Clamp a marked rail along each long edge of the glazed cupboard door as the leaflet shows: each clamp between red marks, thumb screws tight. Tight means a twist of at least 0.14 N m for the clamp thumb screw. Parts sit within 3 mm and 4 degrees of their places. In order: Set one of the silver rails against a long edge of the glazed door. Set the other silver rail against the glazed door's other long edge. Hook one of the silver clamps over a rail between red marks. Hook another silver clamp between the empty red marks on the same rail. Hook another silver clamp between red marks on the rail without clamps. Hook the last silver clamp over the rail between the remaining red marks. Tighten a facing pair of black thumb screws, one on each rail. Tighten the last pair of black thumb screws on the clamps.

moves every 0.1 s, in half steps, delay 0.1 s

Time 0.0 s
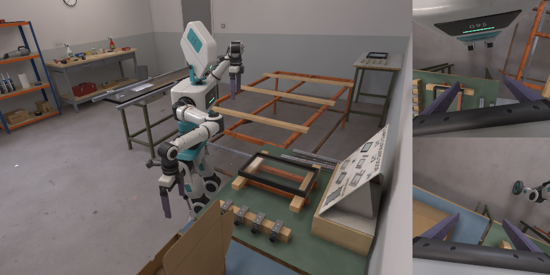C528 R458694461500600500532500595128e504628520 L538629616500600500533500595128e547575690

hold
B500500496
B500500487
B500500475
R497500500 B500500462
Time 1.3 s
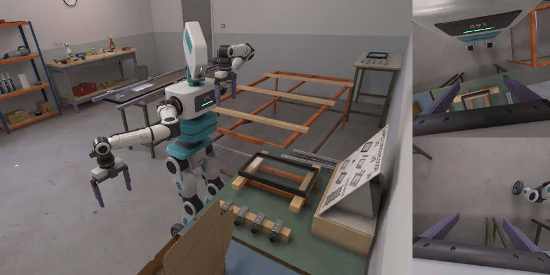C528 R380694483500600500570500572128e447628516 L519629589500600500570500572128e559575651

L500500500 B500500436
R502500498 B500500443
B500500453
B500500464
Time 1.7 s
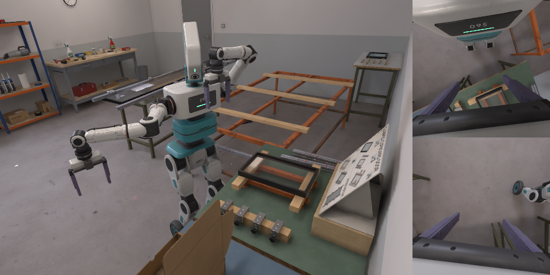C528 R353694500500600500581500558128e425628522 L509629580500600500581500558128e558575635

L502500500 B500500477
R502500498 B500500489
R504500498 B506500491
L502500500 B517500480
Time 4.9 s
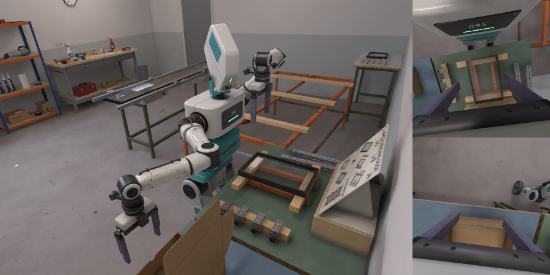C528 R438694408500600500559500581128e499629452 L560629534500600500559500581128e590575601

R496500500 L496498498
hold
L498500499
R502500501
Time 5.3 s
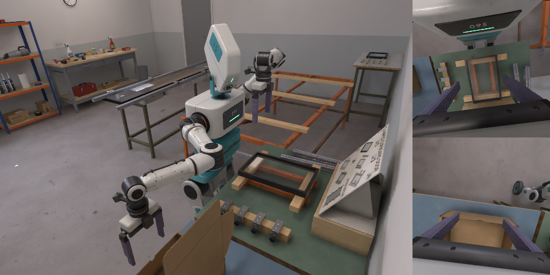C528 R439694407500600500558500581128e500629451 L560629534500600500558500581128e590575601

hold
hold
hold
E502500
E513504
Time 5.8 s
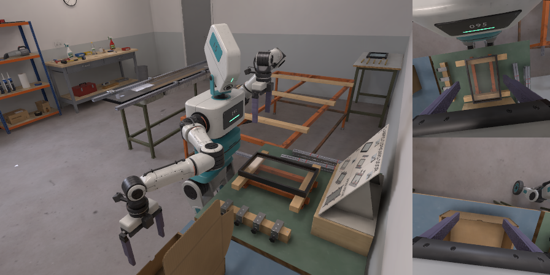C528 R439694407500600500558500581128e500629451 L560629534500600500558500581128e590575601

E529508
E537511
E529509
hold
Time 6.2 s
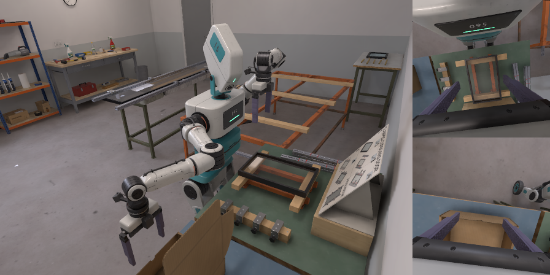C528 R439694407500600500558500581128e500629451 L560629534500600500558500581128e590575601

hold
hold
hold
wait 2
R491484492495500504460 L516510505498500499460
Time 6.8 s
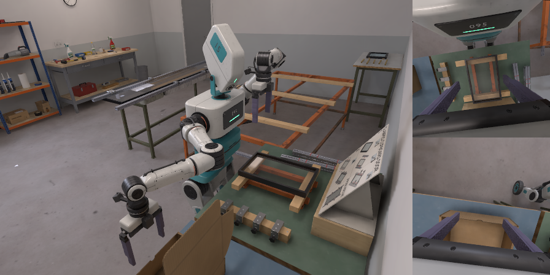C528 R439694407500600500558500581128e500629451 L560629534500600500558500581128e590575601

R478466483492500509460 L533524512499500497460
R468448475487498513460 L549536520499498497460
R459436467482498517467 L563544521498498496500
R451426461480498520500 L580556527496498495460e542526549
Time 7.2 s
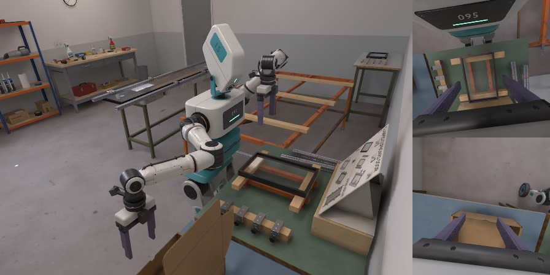C528 R434686403493599492557510582088e500627451 L568634536502600499557500582111e594577605

R449420458479498522500 L593566533496498495460e546532558
R449416458478498524500 L599570535497498493470
R449416458478498524500 L600572536495498492500
R447416457476498523500 L600572536495496492500
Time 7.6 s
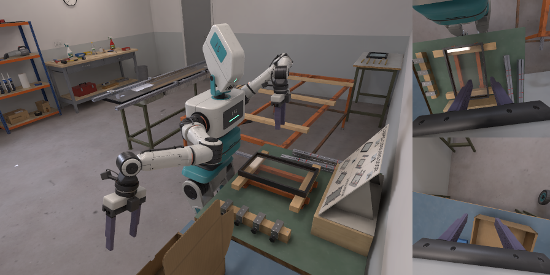C528 R423668394476594477552532579080e498623452 L588649543506600496556500583052e604585617

R446416458476498523500 L600570536497496493500e531544555
R449416458478498524500 L600570536497498493500e525544554
R449416458478498524500e486482500 L599570535495498492500e521548552
R451420461479498522500e484482499 L599570535495496492500e519548548
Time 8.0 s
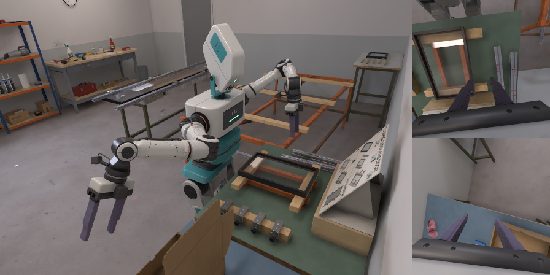C528 R410647384460582460542556571080e494619451 L613667552511599492554500584052e613598632

R458426466481498519500 L599570535495496492500e515546543
R466442471483500515500 L598574532495498492500
R475458479488500511500 L593580529497498493500
R487476487493500507500 L575584520499498494500
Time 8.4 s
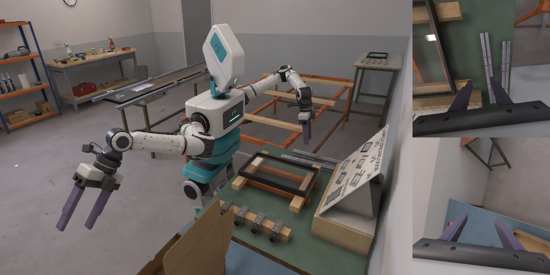C528 R402634378451572450535568565080e490616451 L634683559515598490553501585052e616609640

L556586510499498494500
L538586500e512530493
L523582493e512526481
L513562491e509520482
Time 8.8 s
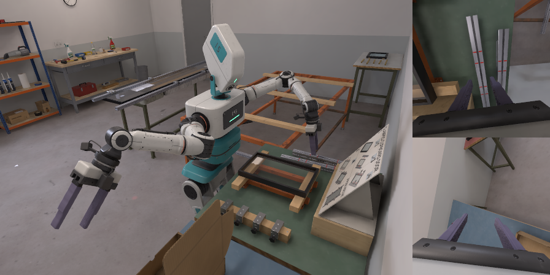C528 R401633377450571450534569564080e490617451 L644702560517598490552500585052e619616638

L506538494
L502516497
hold
L500500500
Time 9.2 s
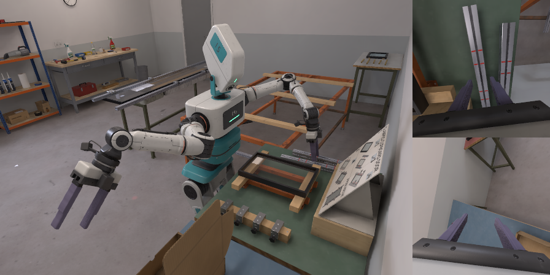C528 R402633377450571450534569564080e490617451 L644707559518598489552500585052e620618637

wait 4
E508502
E531509
E559517
E578522
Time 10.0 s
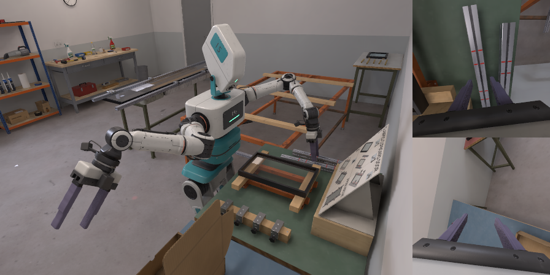C528 R402633377450571450534569564080e490617451 L644707559518598489552500585052e620618637

E576522
E553515
hold
hold
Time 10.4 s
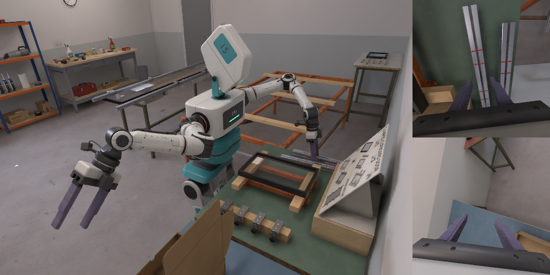C528 R402633377450571450534569564080e490617451 L644707559518598489552500585052e620618637

hold
hold
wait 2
R497464482493494507500 L502512499
R495420459486490518500 L506528498
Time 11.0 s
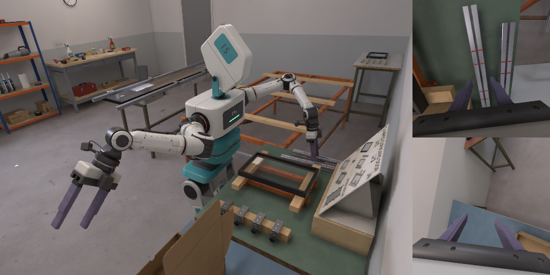C528 R402633377450571450534569564080e490617451 L644707559518598489552500585052e620618637

R501356433474484536500e492472506 L509546496
R509298413464476550500e488462511 L511554495
R530262410458474562500e487462509 L509548496
R542252421458474569500e483466510 L505534497499500498468
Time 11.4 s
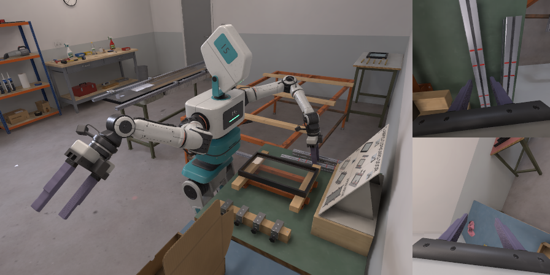C528 R402604363443547432508585553080e488611452 L646716558518598490552500585052e621622634

R558270437461478569500e484472509 L503518498
R564300455465482569500e485480506
R565328471469488566500e488490504
R563352482470492565500e486494500
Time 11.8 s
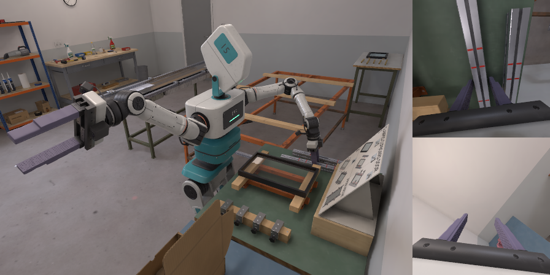C528 R415551349446492416452584524080e483603455 L647721558518598489552500585034e622624633

R563372492472496564500
R561388503474498563500
R560404512475500557500e466524487
R557420518477502553500e451534483
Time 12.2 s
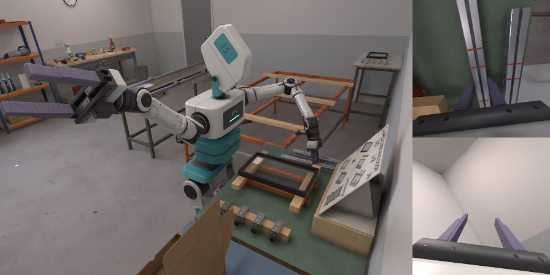C528 R427527348458458419421560510080e480603454 L647721558518598489552500585034e622624633

R559438517479502549500e445534488
R560452519481500546500
R564458521483500542500
R566462524482500540500
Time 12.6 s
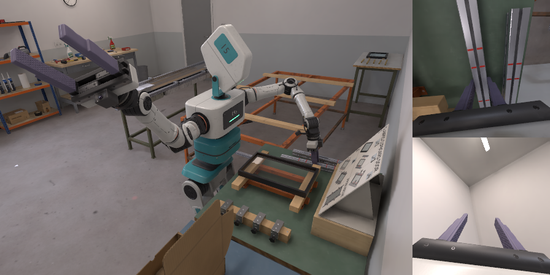C528 R439512352476435428404529505080e469610452 L647721558518598489552500585034e622624633

R578468530481500543500
R588478533482500547500
R598484534482498550500
R617492540479496554500e472504505
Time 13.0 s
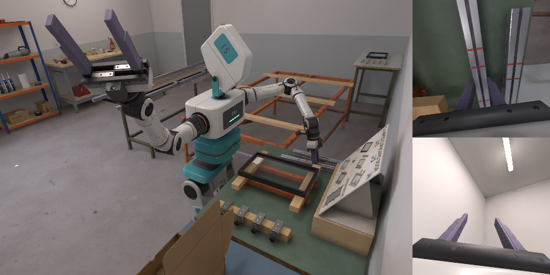C528 R458505359503421439400494504080e457612453 L647721558518598489552500585034e622624633

R627504544479494557500
R608512534484494546500
R565510522490496527500
R531506512495498513500
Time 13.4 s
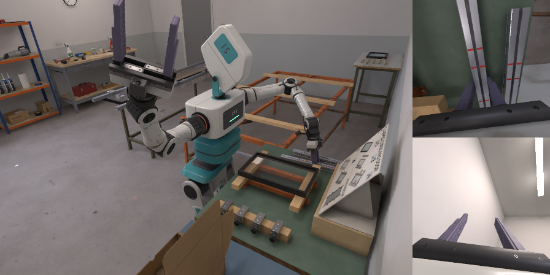C528 R479505366531420449407462503080e455613453 L647721558518598489552500585034e622624633

R511502505
R501500502
hold
hold
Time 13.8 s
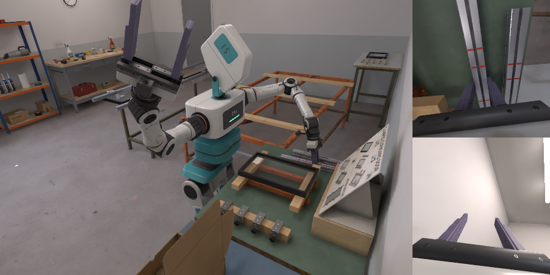C528 R483506368536420451410457503080e454613453 L647721558518598489552500585034e622624633

hold
R497498500
hold
R498498501
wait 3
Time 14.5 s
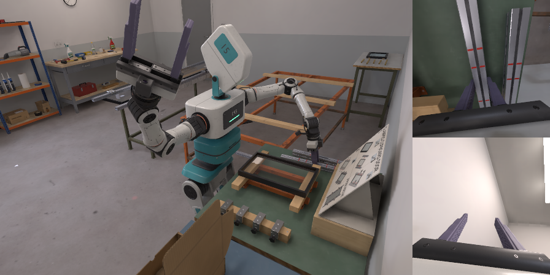C528 R483506368536420451410457503080e454613453 L647721558518598489552500585034e622624633

R515506511496498508500 L500482500
R536514526490498517500 L500464500
R568530547483494532500 L497438500
R597552568476490546500 L492418503
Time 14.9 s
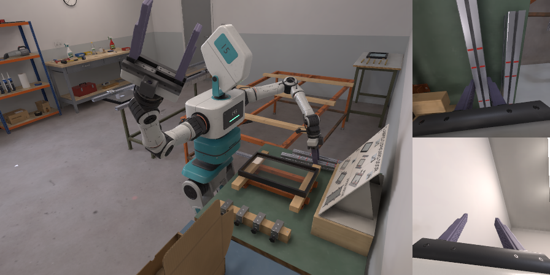C528 R491509373547423458416446505080e452616453 L647714558518598489552500585034e621621634

R621580588473488559500 L476410517500502500500
R636606598469486566500 L454416532500504500500e480464551
R633632601469482571500 L433428548500506500500e475470565
R622652600472480574500 L416440555501506502500e473482569
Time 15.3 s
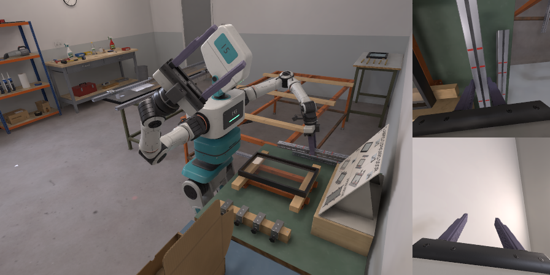C528 R516527391578442476443419512080e446621454 L640698563518598488554500584034e618616642

R606670597473478573500 L404448541501506502500e475486552
R590684596476476573500 L400454515501506502500e486480518
R571698589479476574500 L406472464e504466458
R553704588479476574500 L414490417501502502500e517456397
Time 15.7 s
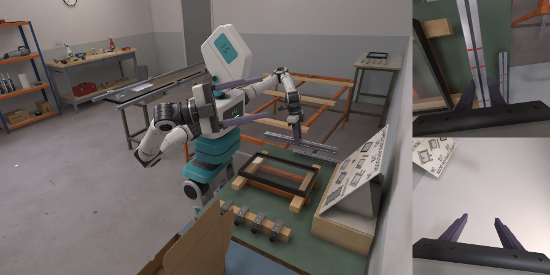C528 R539570414600495499496403525080e440627456 L617687567518598488557500582034e614610649

R533708584481474573500 L419500393e517456368
R513706584482474572500 L422500391e504464364
R490702583483474573500 L422498394e493474365
R472698581485474572500 L421498392e482482368
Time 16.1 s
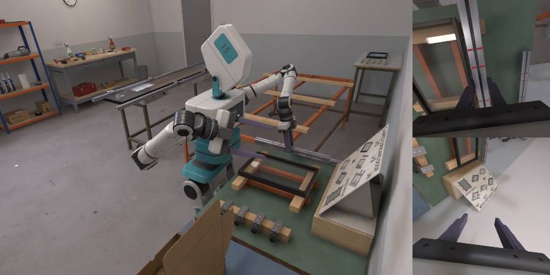C528 R543615432587548513539418541080e437630457 L600687544517598489557499582034e615601619

R456688576485472569500 L421498389e472488370
R441678572485472569500 L422500391e462496375
R427664569487472568500 L424498392e453500382
R418652568488472565500 L424498392e444506387
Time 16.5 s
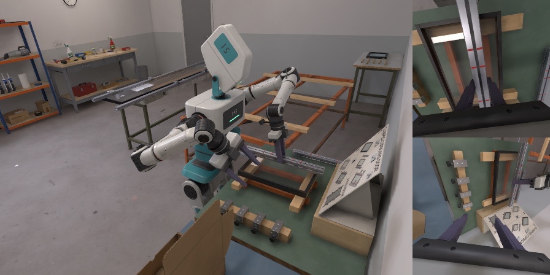C528 R531654448548586520564451559080e436632458 L583687521517598489558499582034e607600591

R409638562486472564500 L422500391e436512393
R406622557488472563500 L424502392
R411598551491474556500 L433506403
R423576540491476546500 L444508417
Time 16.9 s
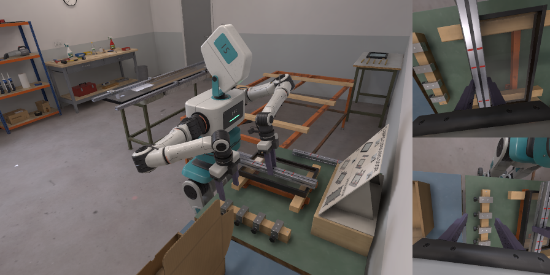C528 R513679460506598517565484574080e437633457 L568688501517598489558499582034e596602574

R445548527493482532500 L461508442
R467526516497490520500 L479506463
R486510508 L492502481e494516487
Le502510496
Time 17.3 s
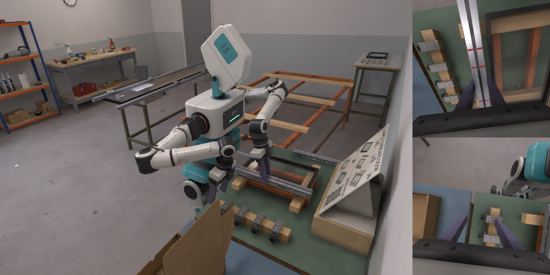C528 R503689465483598512558500581080e439633456 L561689490517598488558500582034e585607562

hold
R500500500
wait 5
R503500500
L500498500
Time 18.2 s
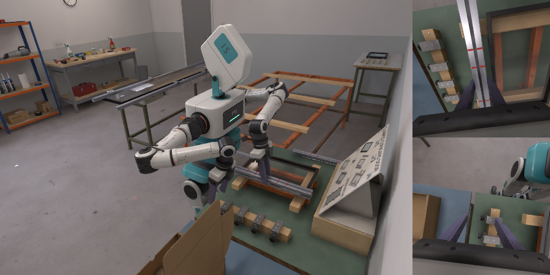C528 R503689465483598512558500581080e439633456 L561689490517598488558500582034e586609562

hold
hold
L500514500
L500530500
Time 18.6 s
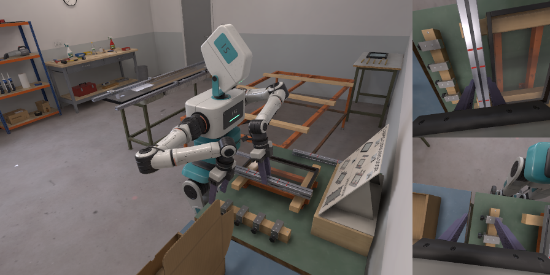C528 R503689465483598512558500581080e440633456 L561690490517598488558500582034e586609562

L500540500
L500540500e504528492
L500534500e508532494
L500524500500500500510e508526497
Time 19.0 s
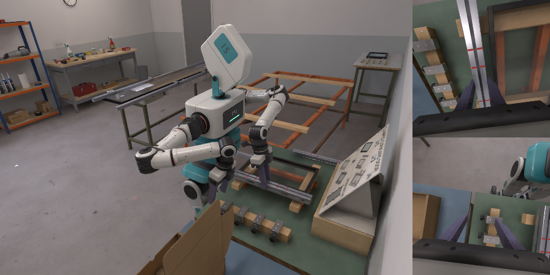C528 R503689465483598512558500581080e440633456 L561698490517598488558500582034e586613560

L500512500500500500506
hold
hold
hold
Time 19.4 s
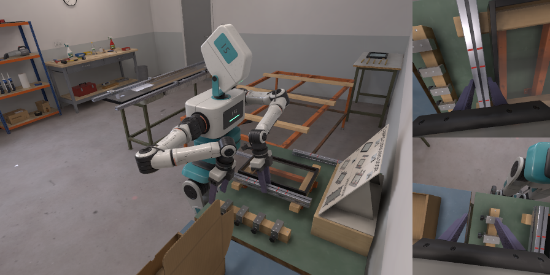C528 R503689465483598512558500581080e440633456 L561701489517598488558500582044e587617560

hold
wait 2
L500474500
L500450500
L500452500
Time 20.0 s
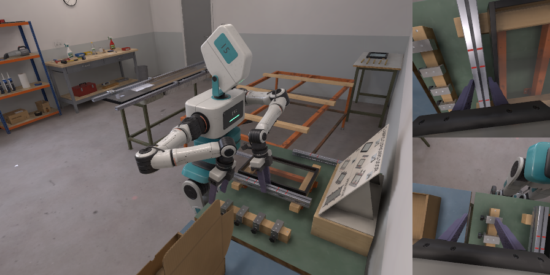C528 R503689465483598512558500581080e440633456 L561697489517598488558500582040e587614561

L501468502500500500540
L507484510500500500540
L512496521500500500540
L516500526500500500540
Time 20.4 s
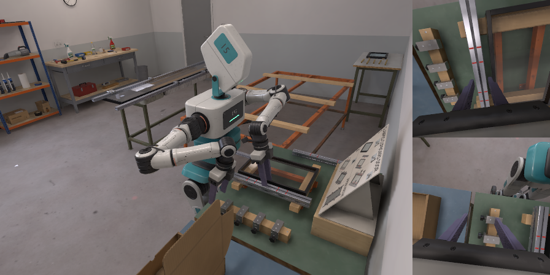C528 R503689465483598512558500581080e440633456 L562691491517598488558500582046e589612563

L513500522500500500540
L508500514500500500519
hold
hold
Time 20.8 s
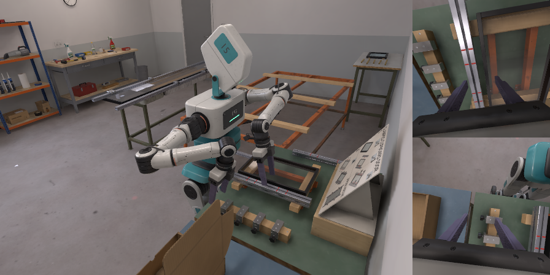C528 R503689465483598512558500581080e440633456 L564691495517598488558500582080e592611566

hold
hold
L500502500
L500512500
L500522500
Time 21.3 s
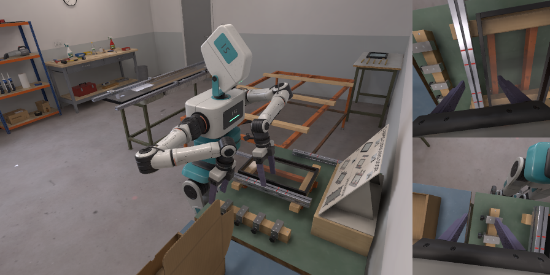C528 R503689465483598512558500581080e440633456 L564692495517598488558500582098e592611565

L500528500
L500526500
L500516500
hold
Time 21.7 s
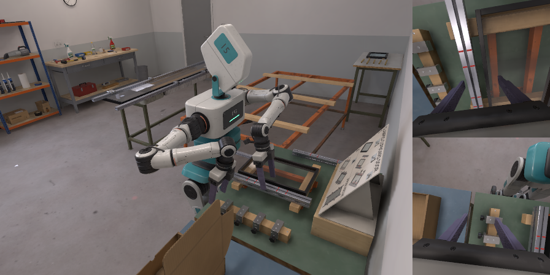C528 R503689465483598512558500581080e440633456 L564697495517598488558500582098e592613565

hold
L500500500500500500460
L500500500500500500460
L500500500500500500460
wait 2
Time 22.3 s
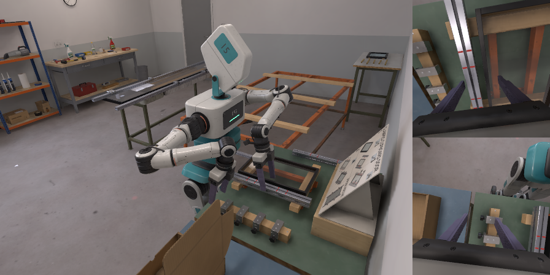C528 R503689465483598512558500581080e440633456 L564698495517598488558500582083e592614564

L500500500500500500460
L501500502500500500480
L500500500500500500500
hold
hold
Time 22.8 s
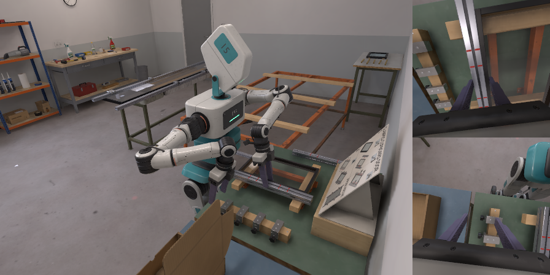C528 R503689465483598512558500581080e440633456 L564697495517598488558500582046e592614564

L500500500500500500506
hold
hold
hold
L502500499500500500510
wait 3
L498494501
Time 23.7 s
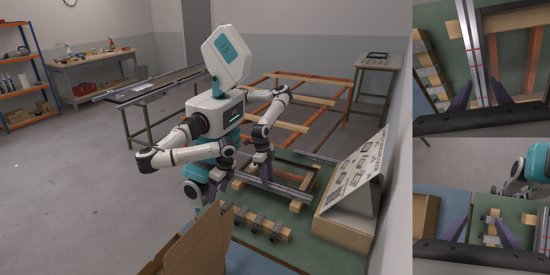C528 R503689465483598512558500581080e440633456 L564697495517598488558500582056e592614564

L498480501
L507462507500500500496
L523444518
L549450538
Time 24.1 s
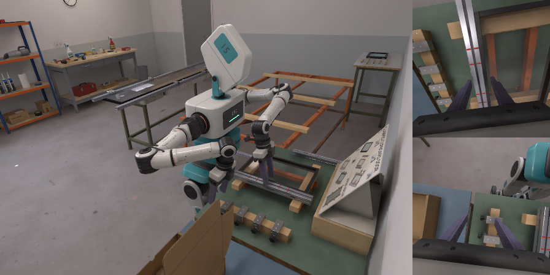C528 R503689465483598512558500581080e440633456 L566690497517598488558500582056e594610567

L576474562
R500500500 L594494578
L600500581
L600500581e555498598
